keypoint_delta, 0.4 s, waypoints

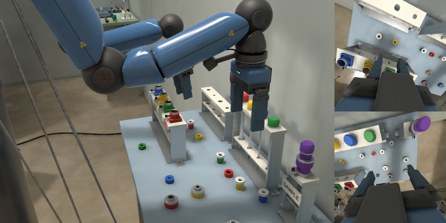R 169 336 672, 0 100 0, 24 0 -97, 94. L 38 404 999, 16 99 7, 42 0 -91, 42. Base. Camera 584, -2 43 90, 100 4 0

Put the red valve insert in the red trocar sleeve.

R500500500 L535540575485504498470503489 B500500500
